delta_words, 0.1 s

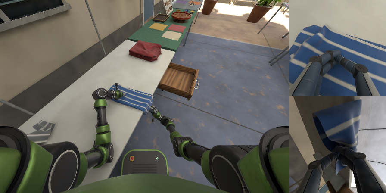R 40 780 436, -62 -64 46, 58 -76 -29, 0, tips 0 -5 146, 12 3 146, -12 4 147. L -201 669 498, 7 77 64, 99 0 -10, 0, tips 0 0 141, 12 -2 145, -12 0 145. Base. Head 0 55. Camera 1473, 0 82 57, 100 0 0

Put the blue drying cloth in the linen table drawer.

R left 1 away 1t500513490i500492494m500492494 L open 1t500505502i500497502m500496502 B500500500 E500499
